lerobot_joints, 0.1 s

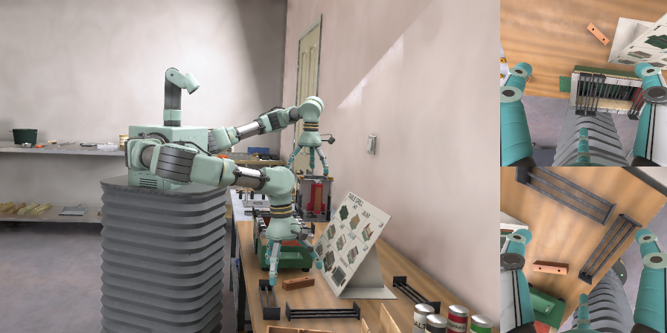R joints 94 47 -104 97 -117 85 4, 544 -262 101, 13 6 -99, -92 -37 -14, 142, tips 0 -88 143, 76 43 144, -75 43 144. L joints 118 52 -99 101 -114 124 -23, 465 300 309, 0 0 -100, 88 -48 0, 142, tips 0 87 143, 76 -44 143, -76 -44 144. Torso joints 355. Base. Camera 829 -1363 517, -34 93 -12, 94 35 4
{"right_j1.pos": 94.2, "right_j2.pos": 47.0, "right_j3.pos": -104.2, "right_j4.pos": 97.3, "right_j5.pos": -117.0, "right_j6.pos": 84.6, "right_j7.pos": 4.3, "right_grip.pos": 100, "right_thumb_x.pos": 0.0, "right_thumb_y.pos": -87.8, "right_thumb_z.pos": 143.2, "right_index_x.pos": 75.8, "right_index_y.pos": 43.5, "right_index_z.pos": 144.0, "right_middle_x.pos": -75.2, "right_middle_y.pos": 43.2, "right_middle_z.pos": 144.0, "left_j1.pos": 117.9, "left_j2.pos": 52.3, "left_j3.pos": -98.8, "left_j4.pos": 101.2, "left_j5.pos": -114.2, "left_j6.pos": 124.0, "left_j7.pos": -22.6, "left_grip.pos": 100, "left_thumb_x.pos": 0.0, "left_thumb_y.pos": 87.2, "left_thumb_z.pos": 143.1, "left_index_x.pos": 75.7, "left_index_y.pos": -44.0, "left_index_z.pos": 143.3, "left_middle_x.pos": -75.7, "left_middle_y.pos": -43.9, "left_middle_z.pos": 143.9, "t1.pos": 355.2, "forward.pos": 0.0, "left.pos": 0.0, "turn_left.pos": 0.0}

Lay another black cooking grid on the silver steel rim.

{"right_j1.pos": 93.7, "right_j2.pos": 47.0, "right_j3.pos": -104.3, "right_j4.pos": 97.2, "right_j5.pos": -117.2, "right_j6.pos": 84.1, "right_j7.pos": 4.4, "right_grip.pos": 100, "right_thumb_x.pos": 0.0, "right_thumb_y.pos": -87.7, "right_thumb_z.pos": 143.3, "right_index_x.pos": 76.1, "right_index_y.pos": 43.6, "right_index_z.pos": 143.8, "right_middle_x.pos": -75.4, "right_middle_y.pos": 43.5, "right_middle_z.pos": 143.8, "left_j1.pos": 117.9, "left_j2.pos": 52.3, "left_j3.pos": -98.8, "left_j4.pos": 101.2, "left_j5.pos": -114.2, "left_j6.pos": 124.0, "left_j7.pos": -22.6, "left_grip.pos": 100, "left_thumb_x.pos": 0.0, "left_thumb_y.pos": 87.1, "left_thumb_z.pos": 143.2, "left_index_x.pos": 75.8, "left_index_y.pos": -44.1, "left_index_z.pos": 143.9, "left_middle_x.pos": -76.0, "left_middle_y.pos": -44.2, "left_middle_z.pos": 143.8, "t1.pos": 355.2, "forward.pos": 0.0, "left.pos": 0.0, "turn_left.pos": 0.0}
